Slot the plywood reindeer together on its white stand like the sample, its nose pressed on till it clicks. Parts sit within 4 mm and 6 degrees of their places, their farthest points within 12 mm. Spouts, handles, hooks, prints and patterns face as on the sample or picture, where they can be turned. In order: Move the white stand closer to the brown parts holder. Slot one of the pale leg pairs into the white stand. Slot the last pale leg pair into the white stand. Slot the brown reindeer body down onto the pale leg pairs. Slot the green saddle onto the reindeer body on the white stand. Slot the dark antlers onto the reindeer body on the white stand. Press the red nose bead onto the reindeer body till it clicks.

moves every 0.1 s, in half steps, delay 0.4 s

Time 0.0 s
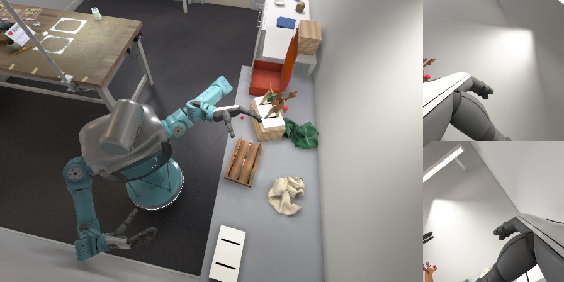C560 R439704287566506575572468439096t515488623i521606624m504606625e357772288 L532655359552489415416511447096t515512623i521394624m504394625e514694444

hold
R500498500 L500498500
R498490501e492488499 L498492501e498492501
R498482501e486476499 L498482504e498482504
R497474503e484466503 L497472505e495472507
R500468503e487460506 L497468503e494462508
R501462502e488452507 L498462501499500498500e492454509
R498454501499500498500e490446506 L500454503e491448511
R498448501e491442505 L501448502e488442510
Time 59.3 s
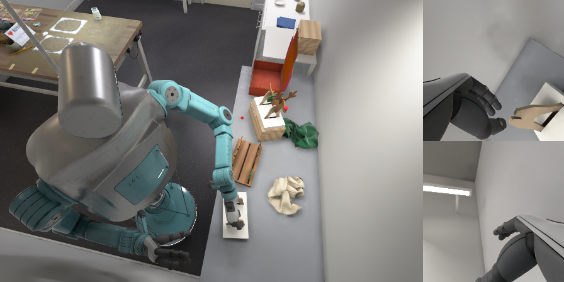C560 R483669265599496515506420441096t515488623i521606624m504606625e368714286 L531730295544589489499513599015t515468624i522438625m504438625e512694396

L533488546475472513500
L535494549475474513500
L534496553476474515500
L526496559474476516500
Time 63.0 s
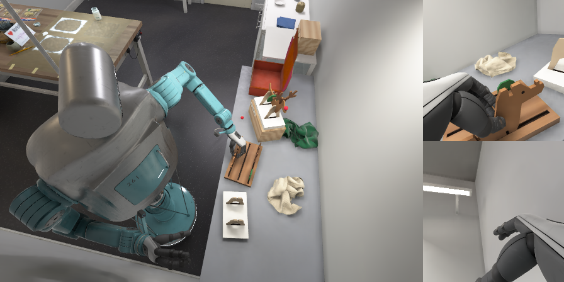C560 R483669265599496515506420441096t515488623i521606624m504606625e368714286 L535756380491591460406505534007t515465624i522442625m504442625e469679449

Lt502487496i499506497m500504498
Lt502480492i499509495m500506497
Lt502480492i499511495m500506496
L500496500i499513495m500508496
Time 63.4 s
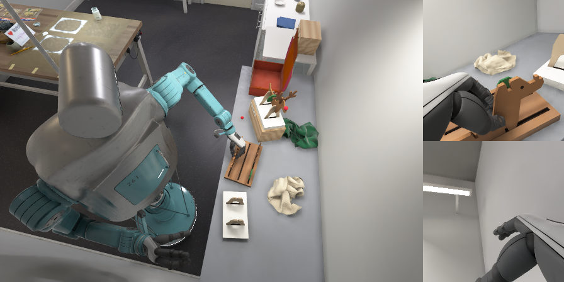C560 R483669265599496515506420441096t515488623i521606624m504606625e369714286 L535756380491591460406505533004t515465625i522446626m504446626e469679449

L500476500
L500452497
L500430484498498501500
L502416467497496503500
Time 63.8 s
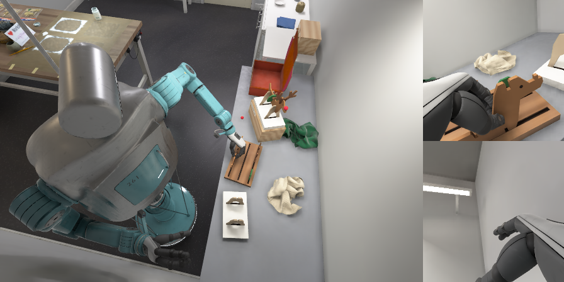C560 R483669265599496515506420441096t515488623i521606624m504606625e369714286 L535756380491591460406505533001t515461624i521446625m504446625e469679449

L504416445497492505500
L507424427495490507500
L508432415492488506500
L507438411494488505500
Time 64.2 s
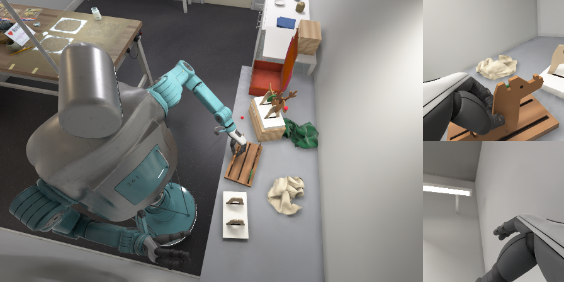C560 R483669265599496515506420441096t515488623i521606624m504606625e369714286 L535745378491591460405505532000t515462624i522447625m503446625e466677450

L507440408497490505500
L508440407498490504500
L506446404498488501500
L502452402500488500500
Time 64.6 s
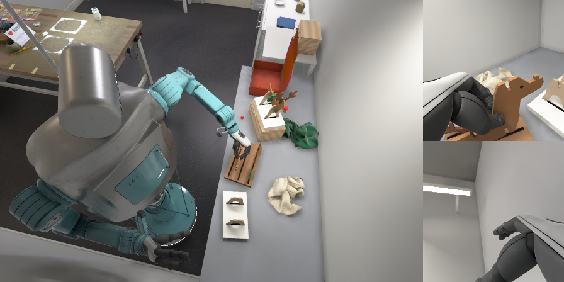C560 R483669265599496515506420441096t515488623i521606624m504606625e369714286 L537729362490589455403501525000t515462624i522447625m503446625e470688442

L496456399502490499500
L492462397502490499500
L490470394503490497500
L486478392505488496500
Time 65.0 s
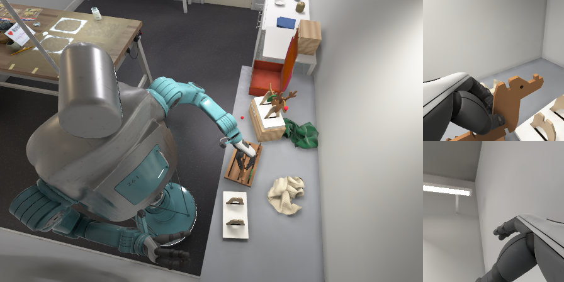C560 R483669265599496515506420441096t515488623i521606624m504606625e369714286 L538717341492588453401500516000t515462624i522447625m503446625e485698426

L480492392506488495500
L478510396506490492500
L480538410505494493500
L483560433e480510457
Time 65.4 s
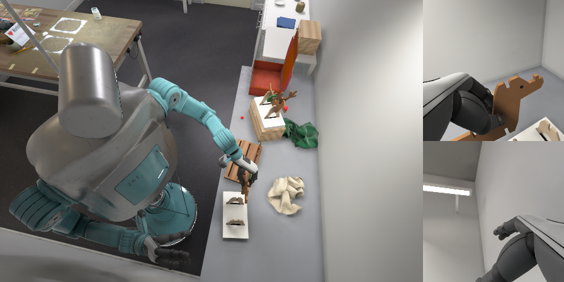C560 R483669265599496515506420441096t515488623i521606624m504606625e369714286 L537709319497589455400501508000t515462624i522447625m503446625e495706399

L490564464499498498500e481508490
L497554487
L499532498
hold
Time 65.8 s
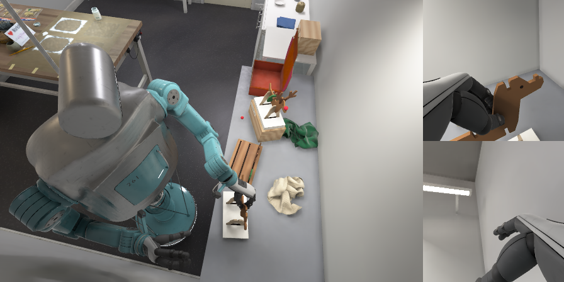C560 R483669265599496515506420440096t515488623i521606624m504606625e369714286 L532714298504591459400505502000t515462624i522447625m503446625e494708381

hold
hold
L498508504502500499500
L495516504503500497500
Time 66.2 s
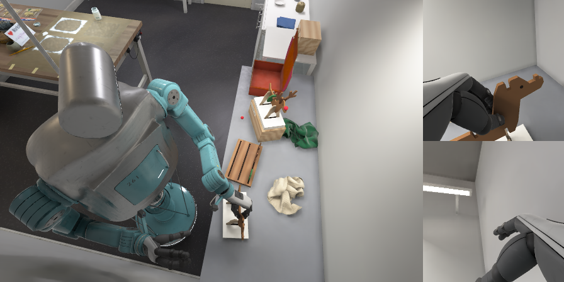C560 R483669265599496515506420441096t515488623i521606624m504606625e368714286 L532723295505591459400506501000t515462624i522447625m503446625e491710382

L497516503503500497500
L500512500
L500512500
L500512500
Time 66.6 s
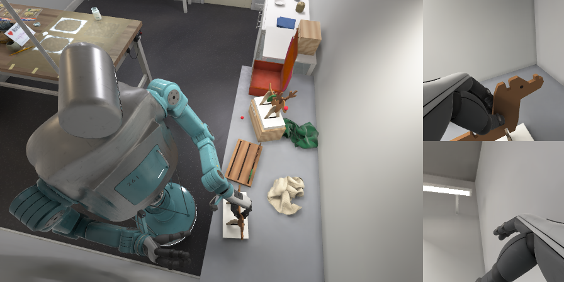C560 R483669265599496515506420441096t515488623i521606624m504606625e368714286 L531725296506591459400506501000t515462624i522447625m503446625e491710383

L500514500
L500516500
L498516501
Lt500481493i498513494
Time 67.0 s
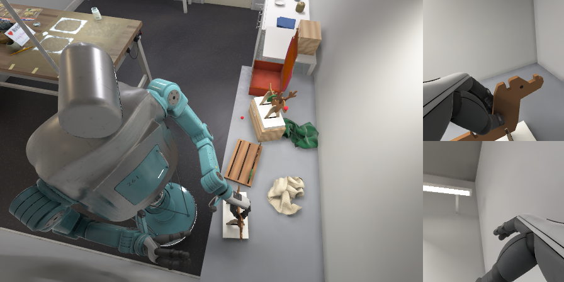C560 R483669265599496515506420441096t515488623i521606624m504606625e368714286 L531728296506591460400507501000t515462624i522447625m503446625e490710383

hold
hold
L500504500
L502508499
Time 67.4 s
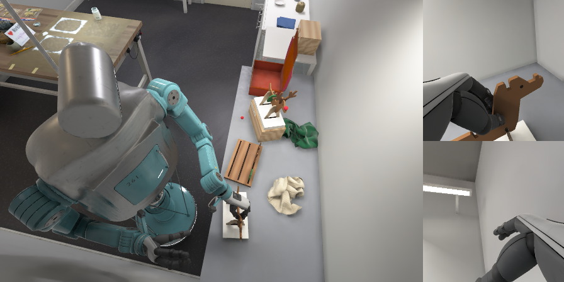C560 R483669265599496515506420441096t515488623i521606624m504606625e368714286 L531729296506591460400507501000t515462624i522447625m503446625e489711384

L502510499
L502514499
L500516500501500502500
L500518500
L500518500
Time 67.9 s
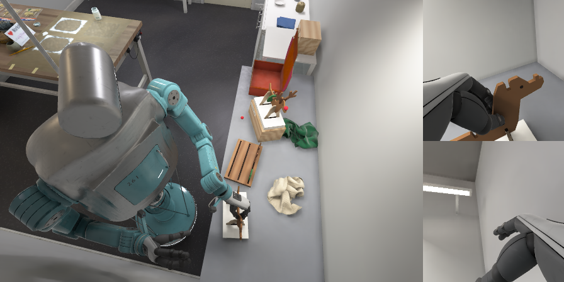C560 R483669265599496515506420441096t515488623i521606624m504606625e368714286 L531730295506591460400507501000t515462624i522447625m503446625e489711384

L501518502
L501516502
L500518500
L498518501
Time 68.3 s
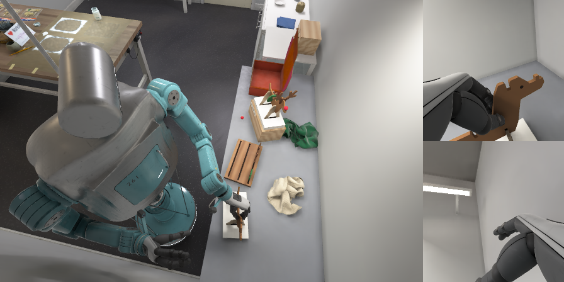C560 R483669265599496515506420441096t515488623i521606624m504606625e368714286 L531732295506591460400507501000t515462624i522447625m503446625e489711384

L498518501
L500522503
L500500500500500500500
L500498503501500502500
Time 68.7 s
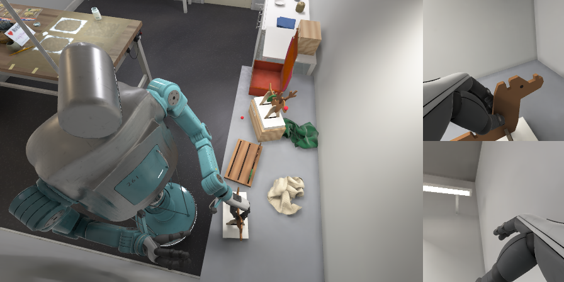C560 R483669265599496515506420441096t515488623i521606624m504606625e368714286 L532734295506591460400507501000t515462624i522447625m503447625e488711385

hold
hold
hold
hold
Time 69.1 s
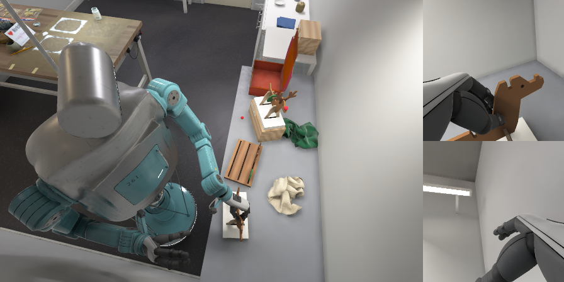C560 R483669265599496515506420441096t515488623i521606624m504606625e368714286 L532734295506591459400507501000t515462624i522447625m503446625e488711385

L500500503t500484494i498512495m501506497
L500498503t500493498i499505498m501503499
L498496501t500501500i500499500m500499500
L499496506503500500500t500501500i500499500
L503492534507500499500t500502500i500498500m499498500
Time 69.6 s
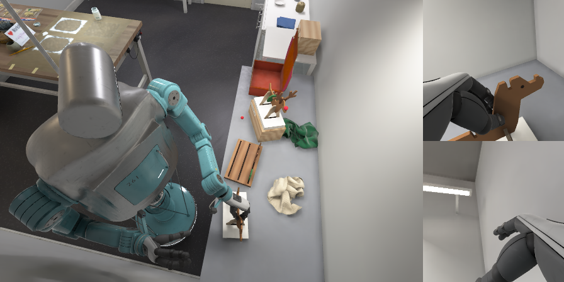C560 R483669265599496515506420441096t515488623i521606624m504606625e368714286 L532733295506591460400507501001t515462624i522447625m503446625e488711385

L504490567513498500500t500502500i500498500m500498500
L505490584516498500500t500504500i500496500m500496500
L504492580518500500500t500502500i500496500m500496500
L503494547518500500500i499497500m501497500e516490523
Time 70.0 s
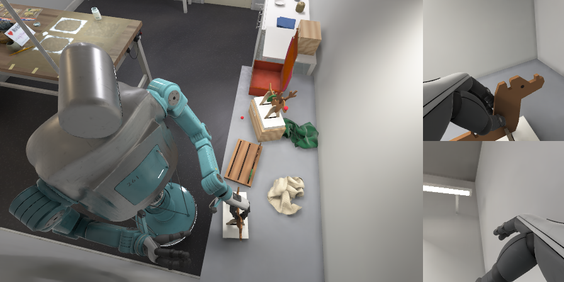C560 R483669265599496515506420441096t515488623i521606624m504606625e368714286 L532733299506592462400507501005t515464625i522445626m503445626e488711386

L502500514516498500500t500496500i499504500m501504500
L502504499510498499500t500494500m501506500
L499506498t500494500i500506500m500506500
Lt500495500i500506500m500506500
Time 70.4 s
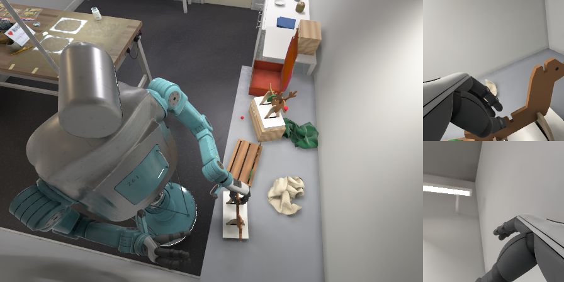C560 R483669265599496515506420441096t515488623i521606624m504606625e368714286 L532731314506596474400506501012t515467624i522441625m503440626e490709396

Lt500495500
Lt500497499i499504499m500502499
Lt501492498i499506498m500503499
Lt501489496i499508497m500504498
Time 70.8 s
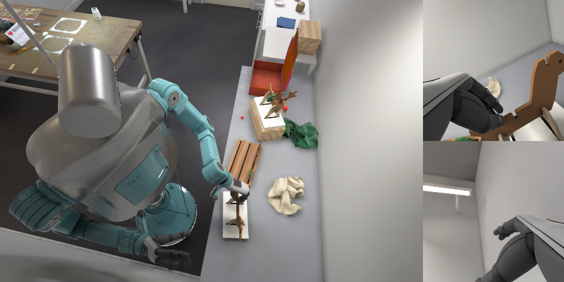C560 R483669265599496515506420441096t515488623i521606624m504606625e369714286 L532732315506597478400507501000t515461625i522446626m504447626e491709394

Lt501494498i500505498m500503499
Lt501496499i500504498
Lt501497500i500503499m500500499
Lt501497499
Li499503499
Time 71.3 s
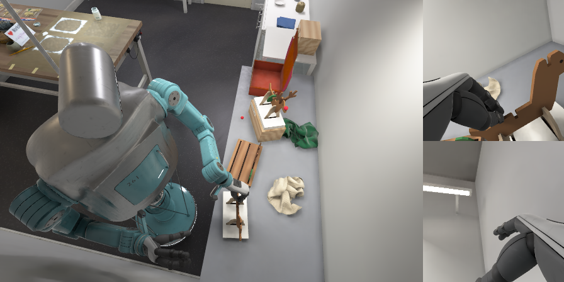C560 R483669265599496515506420441096t515488623i521606624m504606625e369714286 L532732314506597478400507501000t515457624i521449626m504450625e491709394

L500502500t500498499i499503499
L498506501t500497499
L498510501
L498510501
L498508501
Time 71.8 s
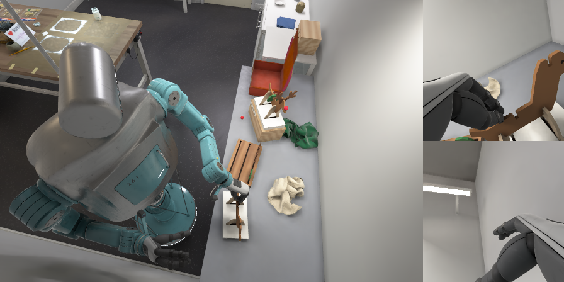C560 R483669265599496515506420441096t515488623i521606624m504606625e369714286 L532732314506597478400507501000t515458624i521449626m504450625e491709394

L500508500
L500508500
Lt501494498i500505498m500502500
Lt502488496i499509496m501503499
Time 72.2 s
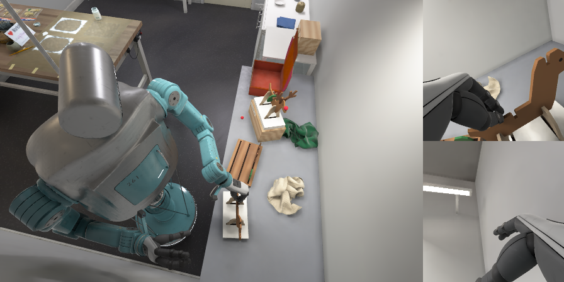C560 R483669265599496515506420441096t515488623i521606624m504606625e369714286 L532733315506597478400507501000t514458624i521448626m504450624e490709395

Lt502484494i499512495m501506498
hold
L498500491
L496490477m500505498
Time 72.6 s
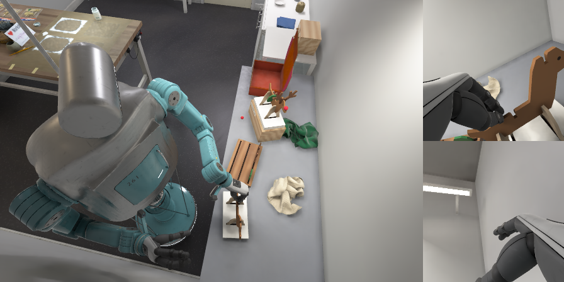C560 R483669265599496515506420441096t515488623i521606624m504606625e368714286 L532734315507597478400507501000t514458624i522450625m504450624e490709395

L497486459i497509496
L494492443
L496498451
L498498476t503489496i499508497m501503499
Li500508497
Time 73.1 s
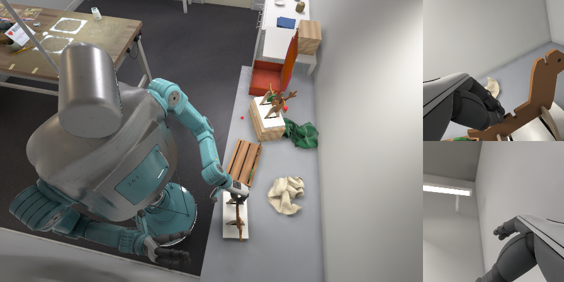C560 R483669265599496515506420441096t515488623i521606624m504606625e369714286 L532732310506597478400507501000t514457624i522451625m504451625e491710390

Li500508497
Lt502490496m500503498
Li499507497
Lt502493498i499506498m500502499
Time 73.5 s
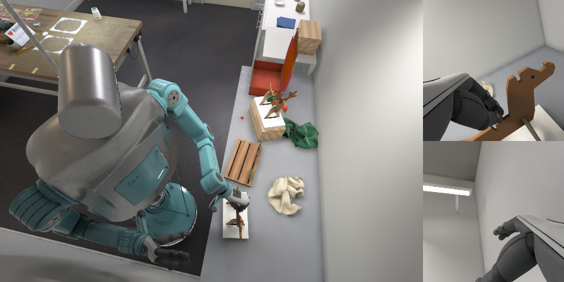C560 R483669265599496515506420441096t515488623i521606624m504606625e369714286 L531732304506597478400507501000t514457624i521450626m505451625e491710383

L500502500t501498499i499501499m499500500
L500508500t501499499
L502512499500502500500t501499499i500501499m500499500
L502512499t501497499m501500500
L500512500t501496499
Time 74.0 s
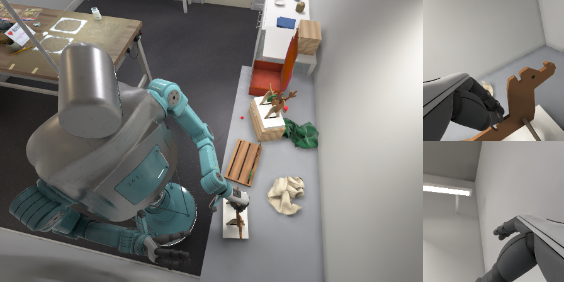C560 R483669265599496515506420441096t515488623i521606624m504606625e369714286 L531732304506597478400507501000t514457624i522450626m504451625e491710383

L497514497
L498516494
L499518493
L499518493
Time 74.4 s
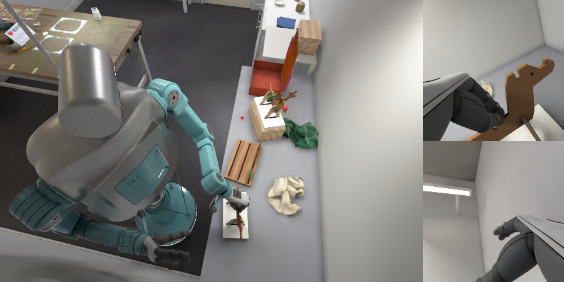C560 R483669265599496515506420441096t515488623i521606624m504606625e369714286 L532734304507597478400507501000t514460624i521452625m505451624e490710384

L498518494
L499518496e501498502
L497520497
L499522498i500498500
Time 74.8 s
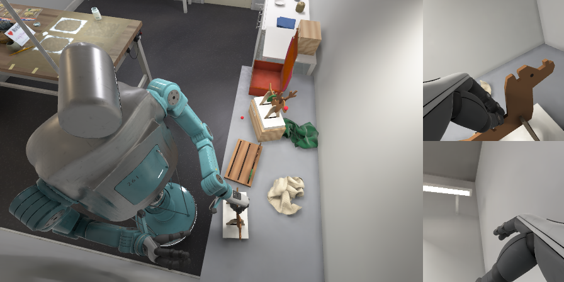C560 R483669265599496515506420441096t515488623i521606624m504606625e368714286 L532735303507597478400507501000t514460624i521452625m505452623e490710383

L497520500t501496498
L496524501
L496528501i501498500
L494532502t501491497i500501499m499498502
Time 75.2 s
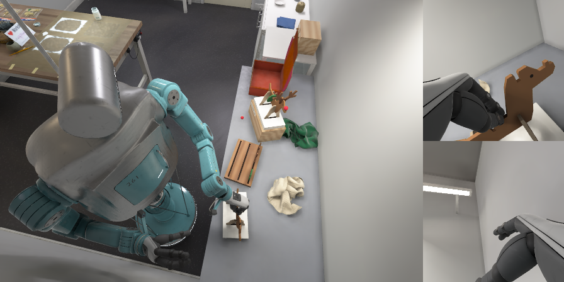C560 R483669265599496515506420441096t515488623i521606624m504606625e368714286 L532737302507597478400507501000t514460624i521452625m505453623e490710384

L491536502t502485495i500505497m500500502
L491540502t502482494i499506497m500501502
L491544502i499506497
L502502499500500500500m500502502
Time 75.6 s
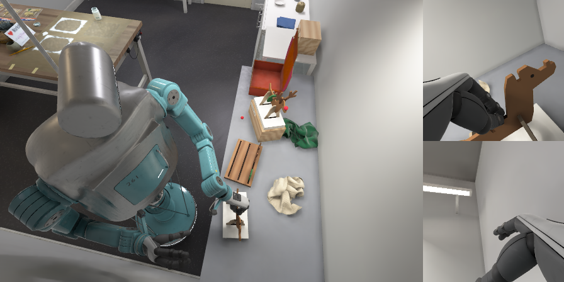C560 R482669265599496515506420441096t515488623i521606624m504606625e368714286 L532738302508597477400508501000t514461624i522453625m505454621e490710384

Lt503483494
Lm500502500
Lt503485495i498505498m500501500
Lt503486496i498504498m500501500
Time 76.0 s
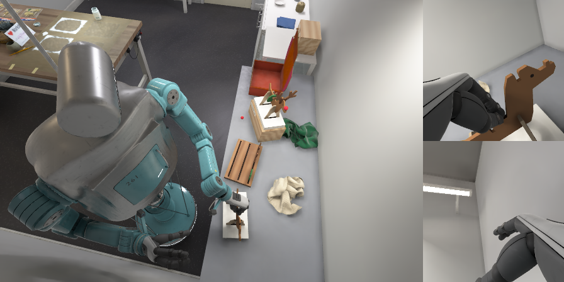C560 R482669265599496515506420441096t515488623i521606624m504606625e368714286 L532737302508597478400508502000t513459624i522454624m505453622e490710384

Lm500501500
L500504500t503489496i499504498m500500501
L501488502t502491498i500503499m500499501
L501464502t503491497
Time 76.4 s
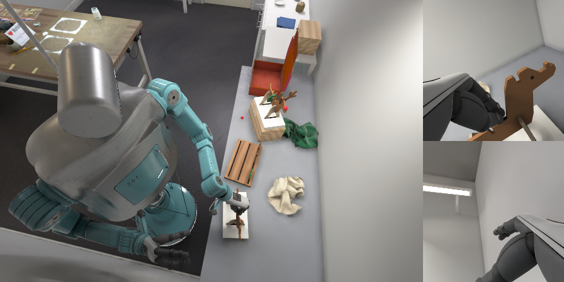C560 R483669265599496515506420441096t515488623i521606624m504606625e368714286 L532737302508597477400509501000t513458624i521452625m504453623e490710384

L501432502t502494498i500499500m500497500
L504412507501500502500t502503499i500492501m500491501e529484481
L515412527508504504500t502509500i501488501m500488501
L527426551517510504500t502510500i501487500m500489501
L535452573525516505500i500491499
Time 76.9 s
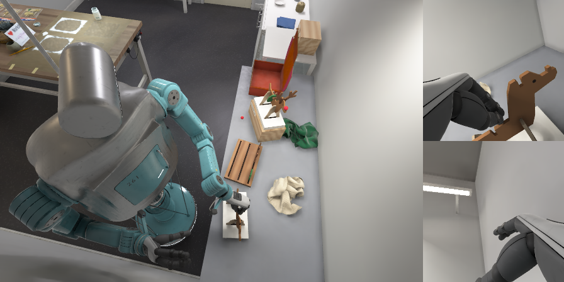C560 R483669265599496515506420441096t515488623i521606624m504606625e368714286 L533732302508597477400508501000t513458625i521452625m504451625e491710382

L538476586528518505500
L537498591529518504500t500501500
L536516593528518503500e523474577
L532536588526516499500e509476586
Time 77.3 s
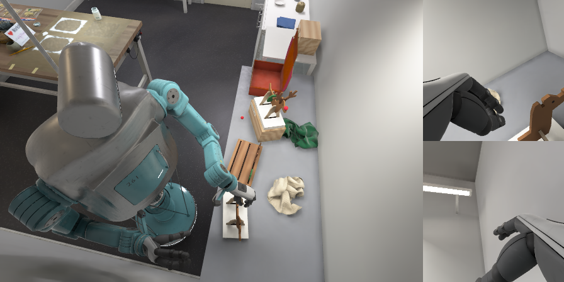C560 R483669265599496515506420441096t515488623i521606624m504606625e368714286 L536715310505599485400506507012t515467624i522441626m504439625e500704384

L526550585526516497500
L523564577525514495500
L521574569522512492500
L523580562519512489500
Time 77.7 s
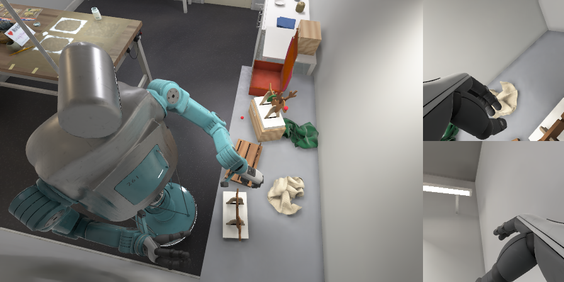C560 R483669265599496515506420441096t515488623i521606624m504606625e368714286 L544716330502600505402501521016t515469624i521438625m504438626e505699400

L526582556518512487500
L527584548515510487500
L525584536514508488500
L517572520509504492500
